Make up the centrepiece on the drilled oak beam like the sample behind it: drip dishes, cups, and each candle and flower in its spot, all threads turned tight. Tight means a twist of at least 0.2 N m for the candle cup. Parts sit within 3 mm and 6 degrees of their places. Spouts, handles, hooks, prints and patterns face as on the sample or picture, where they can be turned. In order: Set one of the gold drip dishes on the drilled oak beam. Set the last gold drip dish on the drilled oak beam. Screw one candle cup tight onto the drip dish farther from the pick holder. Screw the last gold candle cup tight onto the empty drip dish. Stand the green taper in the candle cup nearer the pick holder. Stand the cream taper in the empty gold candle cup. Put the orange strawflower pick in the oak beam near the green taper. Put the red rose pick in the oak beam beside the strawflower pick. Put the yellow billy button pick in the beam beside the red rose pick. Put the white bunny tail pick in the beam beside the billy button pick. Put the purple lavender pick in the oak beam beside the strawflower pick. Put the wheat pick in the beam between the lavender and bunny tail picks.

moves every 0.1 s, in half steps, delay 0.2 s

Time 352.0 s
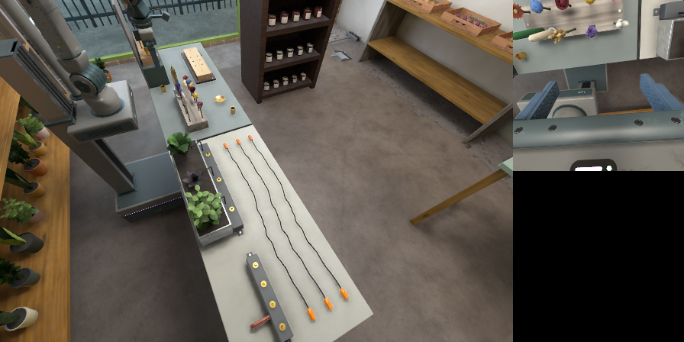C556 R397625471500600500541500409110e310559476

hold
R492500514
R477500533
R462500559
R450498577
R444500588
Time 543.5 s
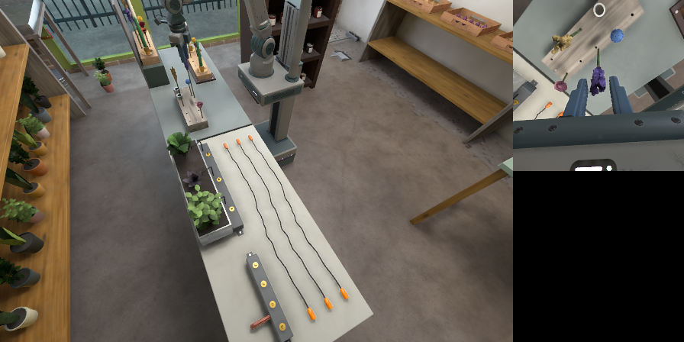C556 R418643509500600500517500599029e490563556

R491502614
R479504611
R472504612
R466504610
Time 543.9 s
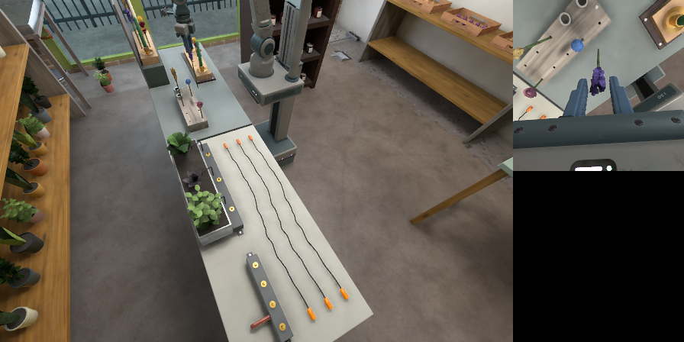C556 R417643532500600500517500599029e495561565

R464504609
R462502608
R464502609
R467502611
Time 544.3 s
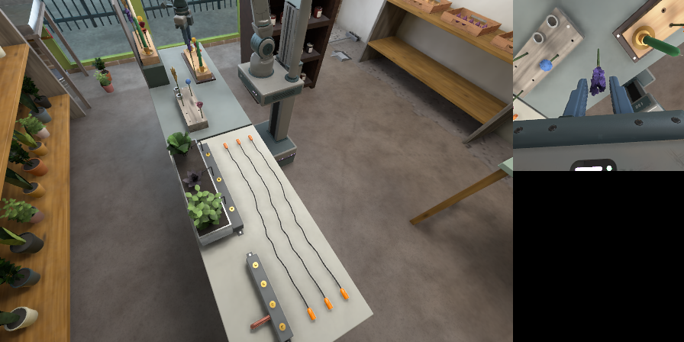C556 R409644558500600500517500599029e494561567

R472502612
R473500613
R474502611
R476502605
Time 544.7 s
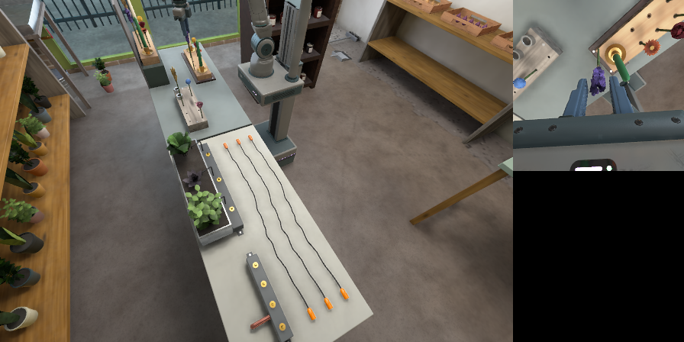C556 R403644581500600500517500599029e488562569

R480502593
R485500571
R489500545
R494500522
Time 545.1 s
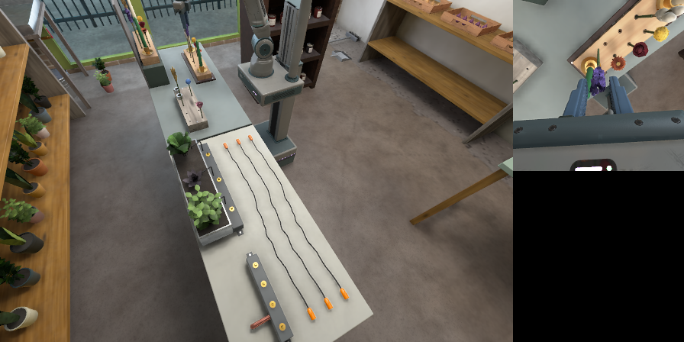C556 R400645597500600500517500599029e481564572

hold
hold
hold
hold
R504512498
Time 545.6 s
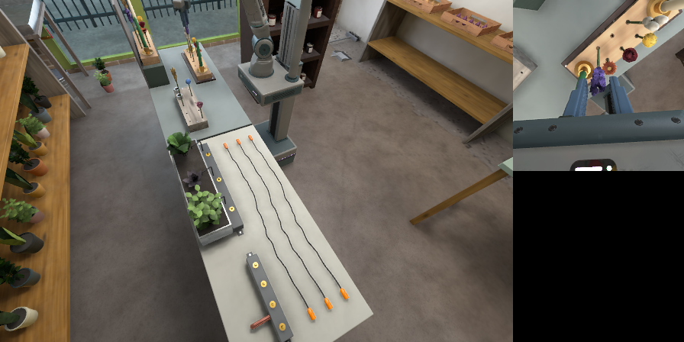C556 R399645600500600500517500599029e480565572

R507522497
R505528496
R503528499
R500530500
R500530500
